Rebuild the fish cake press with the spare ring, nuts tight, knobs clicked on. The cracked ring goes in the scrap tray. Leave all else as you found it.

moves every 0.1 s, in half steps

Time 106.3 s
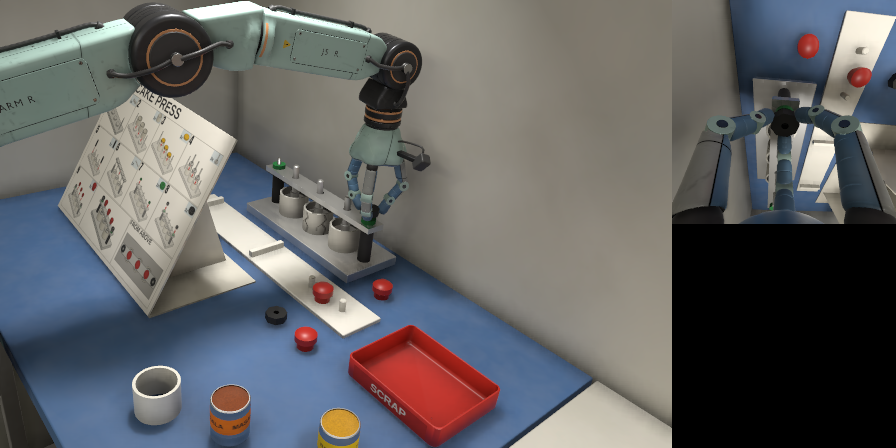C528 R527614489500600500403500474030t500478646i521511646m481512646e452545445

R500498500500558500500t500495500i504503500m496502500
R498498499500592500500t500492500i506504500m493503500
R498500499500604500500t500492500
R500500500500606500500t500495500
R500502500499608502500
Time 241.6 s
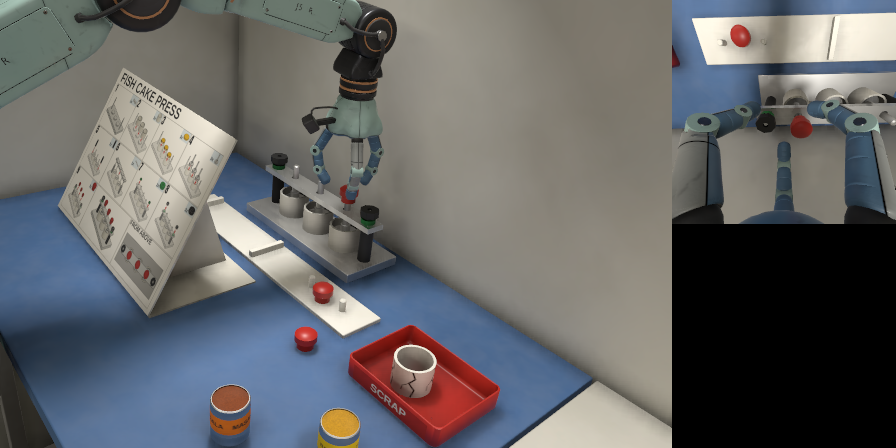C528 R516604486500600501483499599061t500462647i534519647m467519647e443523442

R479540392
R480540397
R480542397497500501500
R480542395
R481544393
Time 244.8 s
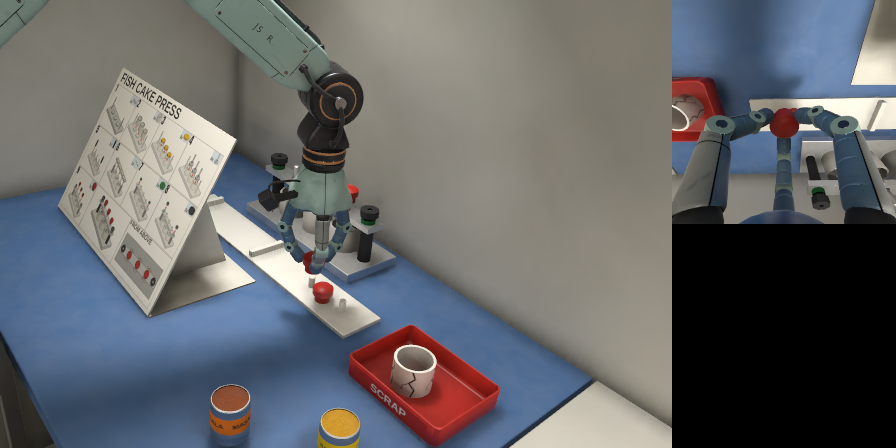C528 R506616451500600499483501599029t500478646i519511646m480511646e437506425

R500466612
R499468614
R501468615
R501468615
R500468612
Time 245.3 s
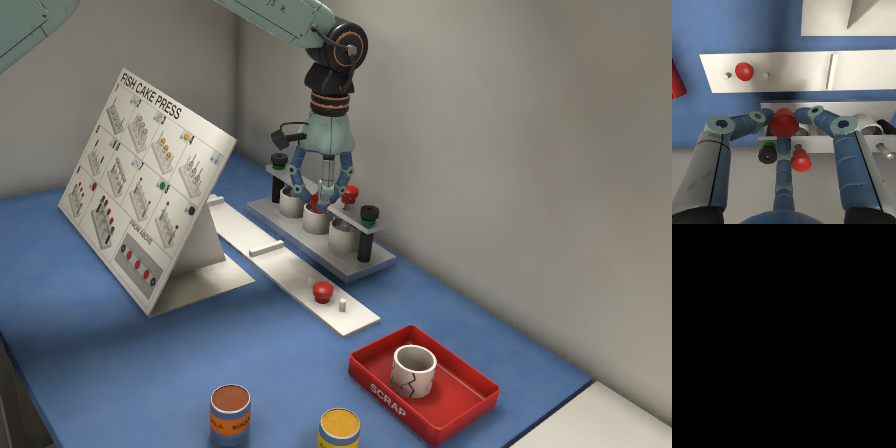C528 R506606483500600499483501599029t500478646i519511646m480511646e436513439

R500468612
R501470615
R501486608
R502502600
R501524567
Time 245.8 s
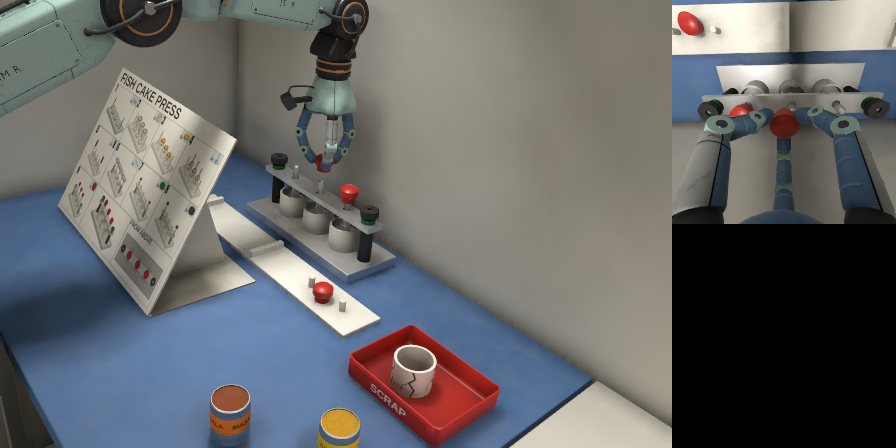C528 R506602512500600499483501599029t500478646i519511646m480511646e440532455

R501540530
R501528509
hold
hold
hold
hold
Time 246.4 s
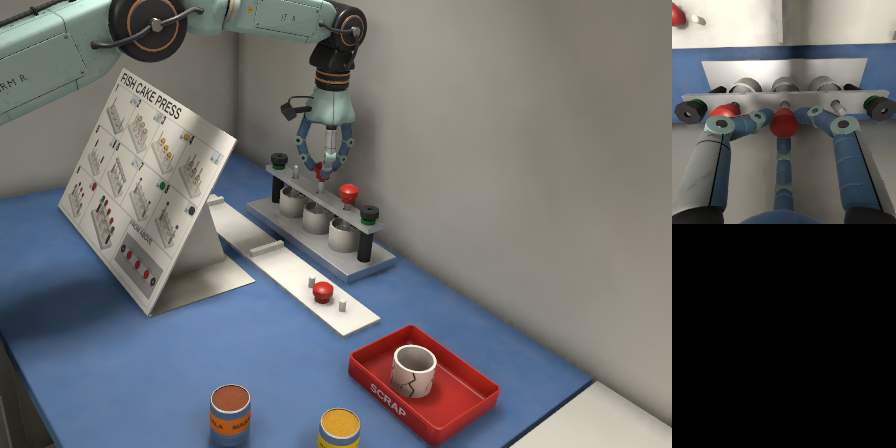C528 R506607514500600500483500599029t500478646i519511646m480511646e441538457

R500502500t500517493i479487488m521489489
R499506502t500525486i469482478m531483479
R497510501t500526486i468481477m532482478
R497512501
R500510500
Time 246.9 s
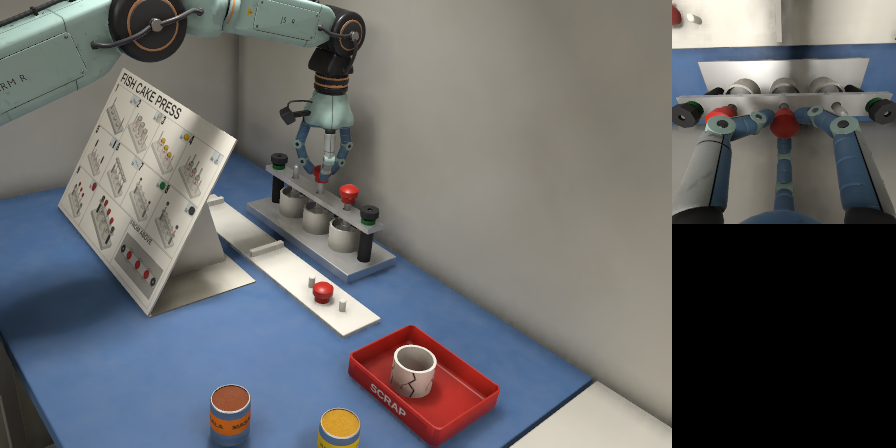C528 R505609514500600500483500599027t500479646i519511646m481511646e440538457

R500512500
R500512500
R500512500
R500510500
R500514500
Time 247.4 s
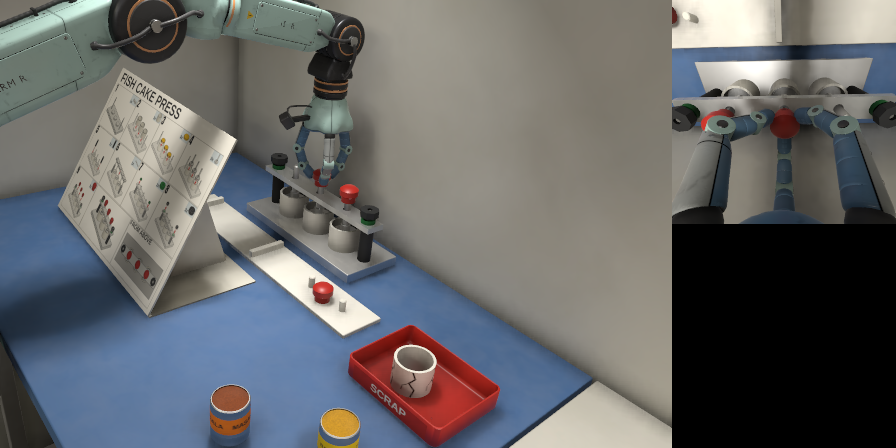C528 R505611514500600500483500599027t500479646i519511646m482511646e441538457

R502518501
R502522501
R500526500
R500530500
R502534501
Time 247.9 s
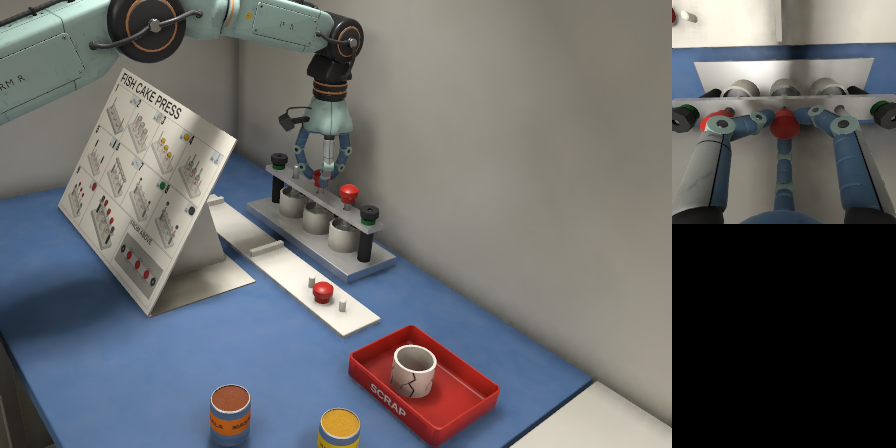C528 R505612514501600501483500599027t500480645i519511645m482511645e441538457

R503502503
R501502503
hold
hold
hold
hold
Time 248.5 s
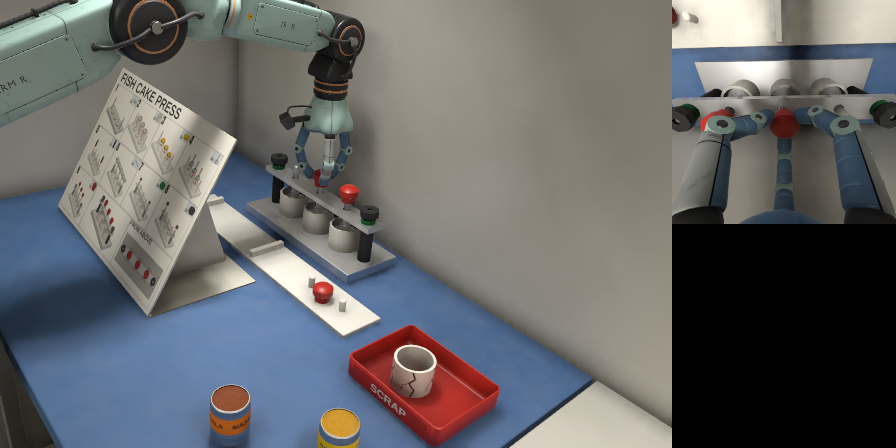C528 R505611514500600500483500599027t500479645i520510646m482511645e441539458

R500498500
R500494500
R502492501
hold
hold
R500500500
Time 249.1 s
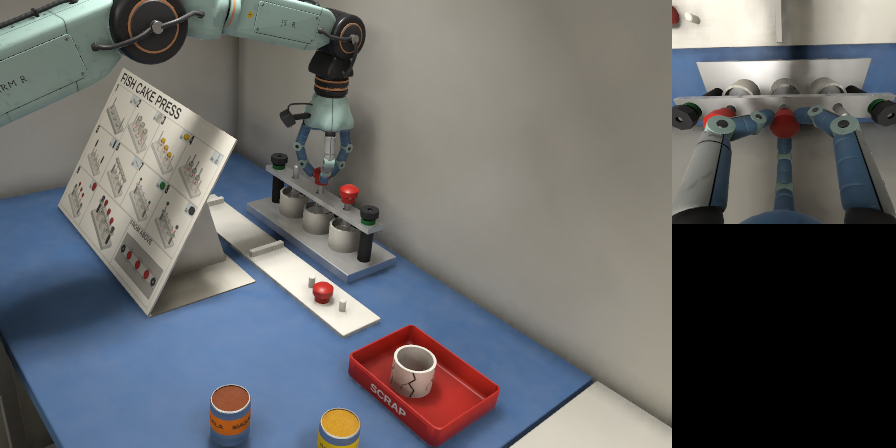C528 R505610514500600500483500599027t500479645i520510646m482511645e441538458

hold
hold
R500504500t500513494i482490491m517490491
R500506500t500499500i499500500m501500500
Rt500498500i502501500m498501500
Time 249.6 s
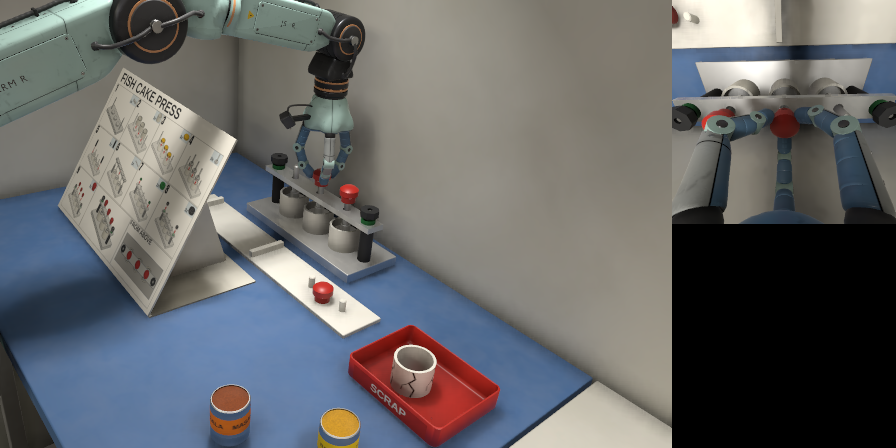C528 R505611514500600500483500599029t500478646i520511646m481512646e441538457

Rt500496500i503502500m497502500
R500494500t500490500i508505500m491505500
R500484500t500483500i514509500m486508500
R502460496t500487500i510507500m489506500
R501440487t500493500i506504500m493503500
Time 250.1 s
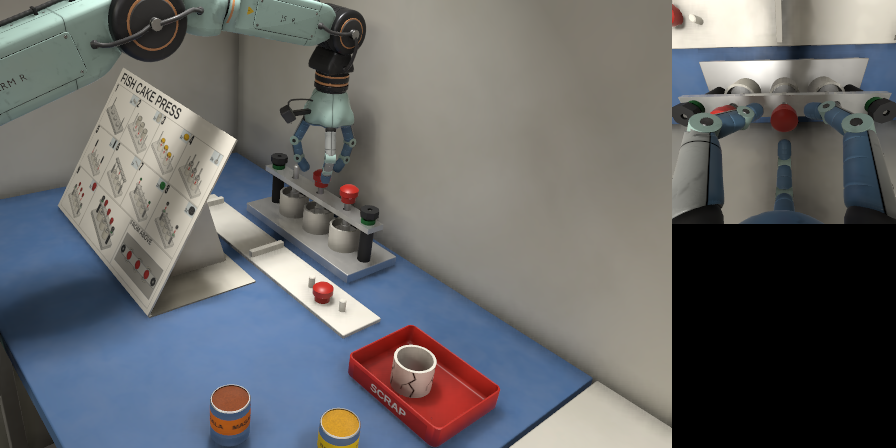C528 R506607514500600500483500599058t500463646i532518646m469519646e440537457

R502444458
R506468427
R508498402
R510524385
R511536383
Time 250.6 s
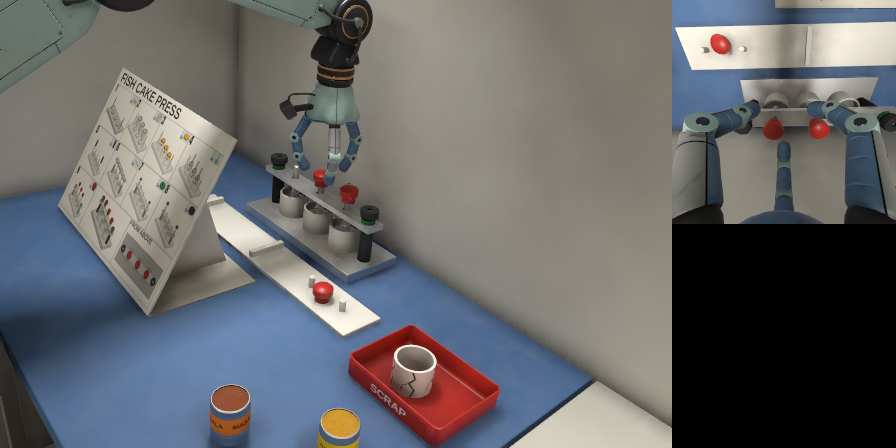C528 R507600496500600500483500599061t500461646i533519646m467519646e438519444

R510540385
R509548387
R507556397
R507574414
R507588436
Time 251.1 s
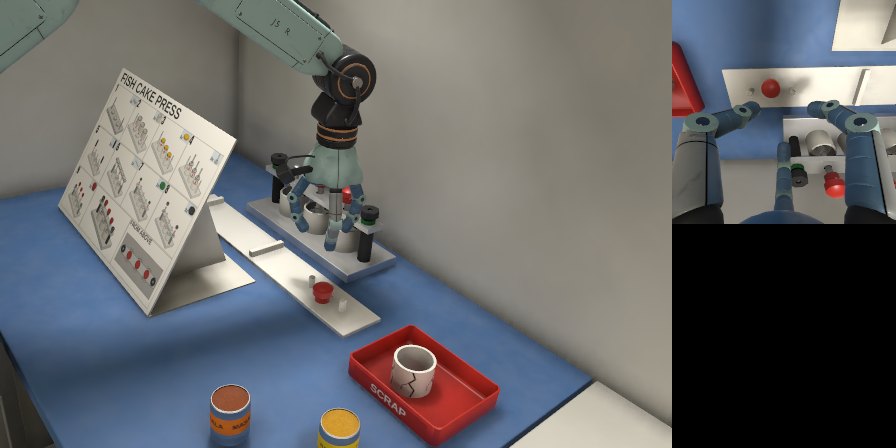C528 R510614466500600500483500599061t500461646i533519646m467519646e440513432

R504582465
R501564487
R500534496
hold
R500500500501500498500
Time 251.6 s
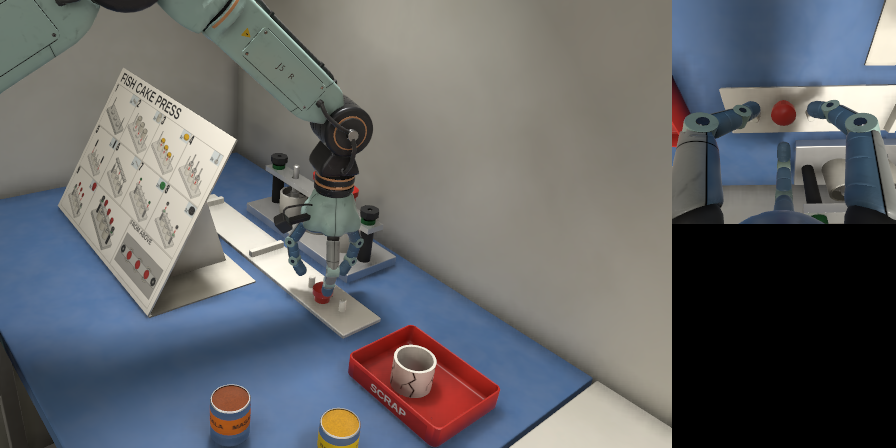C528 R510631459500600500483500598061t500461646i533519646m467519646e444518432

hold
hold
hold
R500518500t500511500i490494500m510495500
R503536499
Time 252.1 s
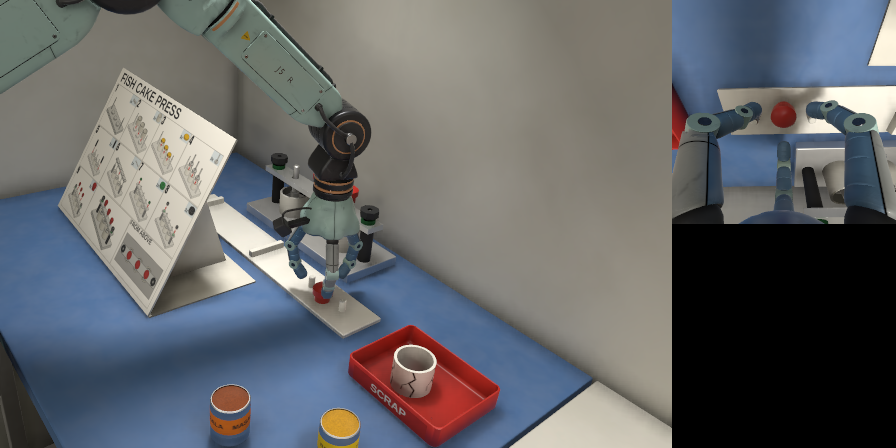C528 R510633459500600500483500598052t500466646i530517647m470517646e445519432

R503534499t500511500i490494500m510494500
R502520501t500511500i489494500m510494500
R500508500i493496500m507496500
Rt500503499i495497498m504498498
Rt500505497i491495495m508495496
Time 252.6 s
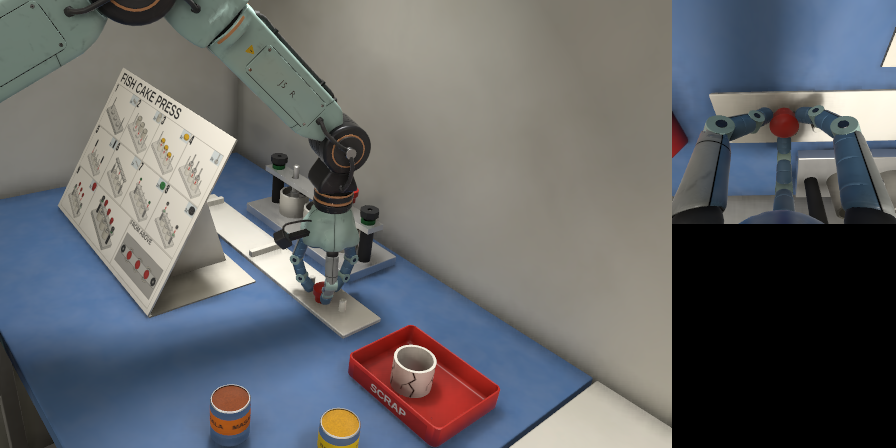C528 R511637459500600500483500598031t500476646i520512647m480512646e447521433

R500496500t500509495i486492492m513492493
R500476500i487493494m512493495
R499450502i488493495
R498422506t500509497
R495402517
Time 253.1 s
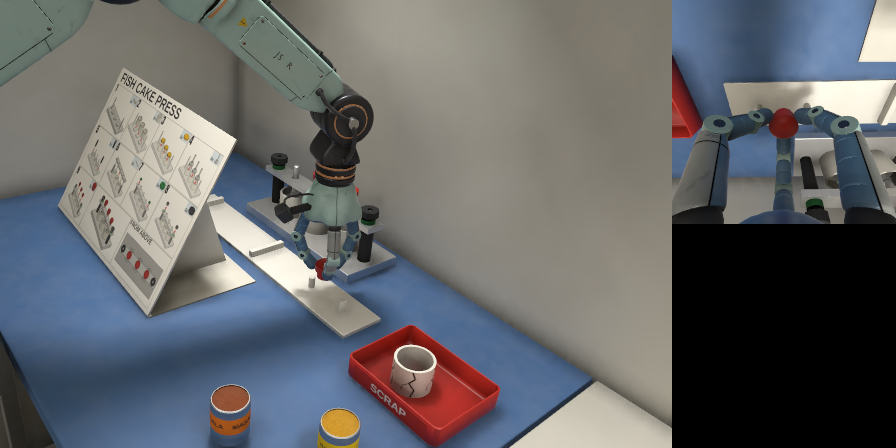C528 R510624460501600500483500599029t500477645i519511646m480511646e443516432

R490406541
R484420567
R478444590
R474464602
R472474610
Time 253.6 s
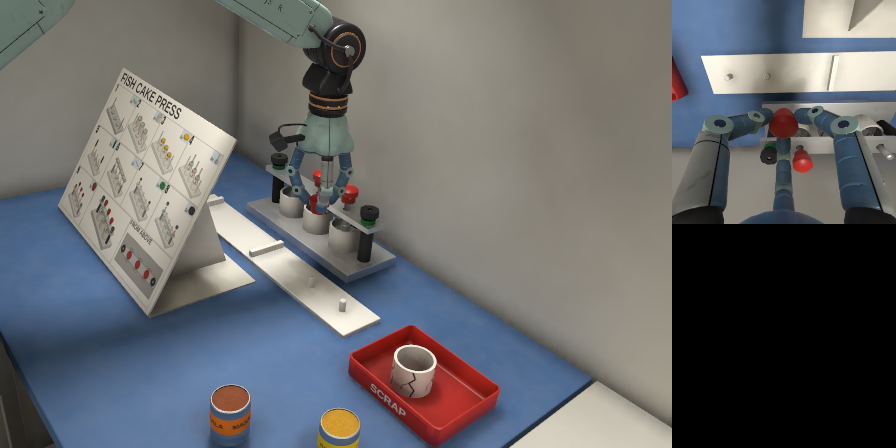C528 R505607482501600500483500599029t500477646i519511646m480511646e436512438

R472478610
R473480608
R472480610
R472482610
R473484608
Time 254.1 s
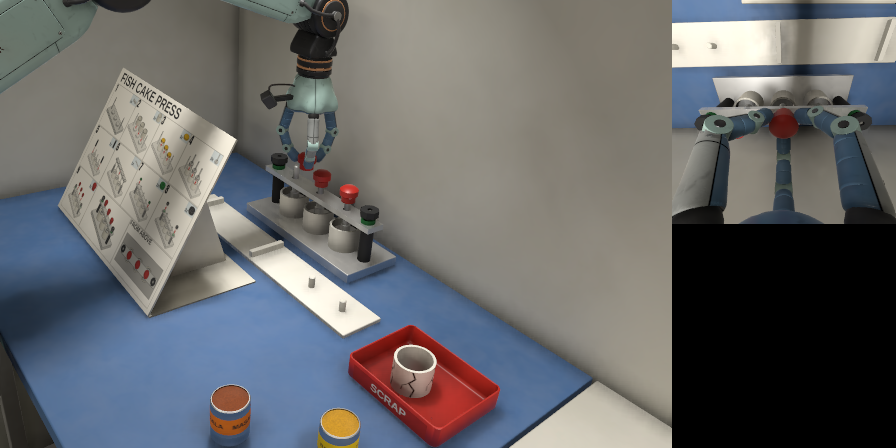C528 R497601512500600500483500599029t500477646i519511646m480511646e434522452

R475496604
R477514592
R485532559i489492495m512494495
R493540527
R499526508
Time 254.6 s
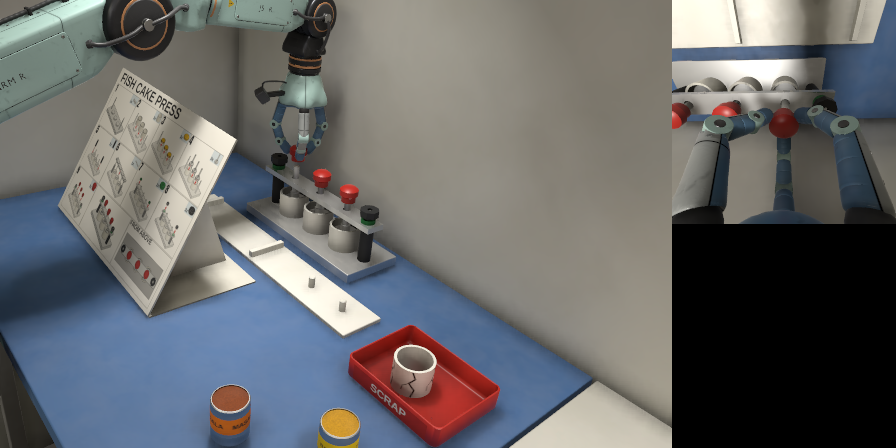C528 R493607529500600500483500599029t500477646i520511646m481511646e434540465

hold
hold
hold
hold
R500502500t500516493i480488489m519489490
R499506502t500525487i470483479m529483480
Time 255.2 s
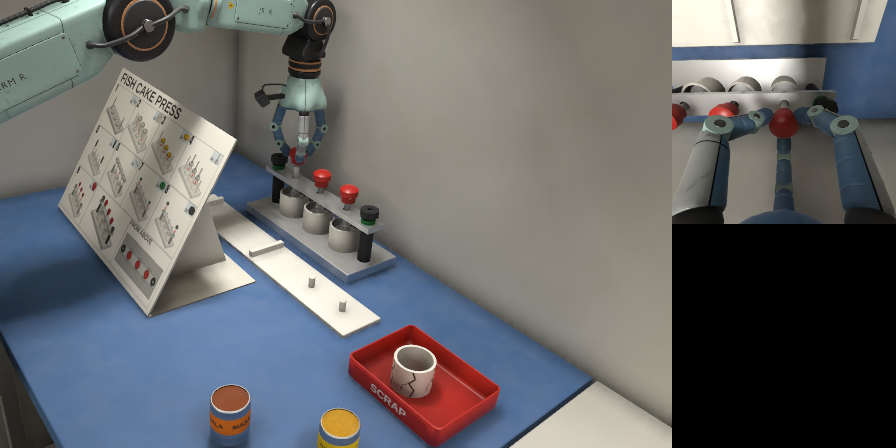C528 R493607529500600500483500599028t500478646i520510646m481511645e434540465

R497510501t500525486i469482478
R499510502
R500510500m529483479
R500510500
R500510500
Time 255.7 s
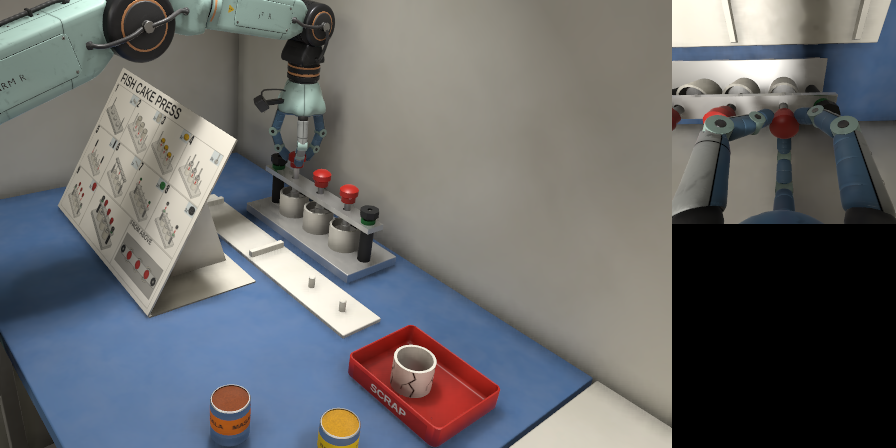C528 R493610529500600500483500599027t500479645i519511646m482511645e434540465

R500514500
R500516500
R502510501
R500512500
R500516500
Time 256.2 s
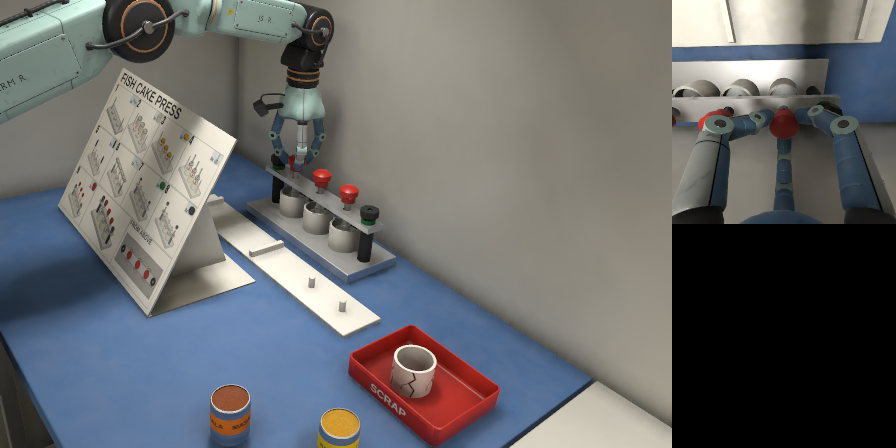C528 R493612529501600501483499599027t500479645i519511646m482511645e434540465

R502520501
R502524501
R502526501
R501530503
R501536503
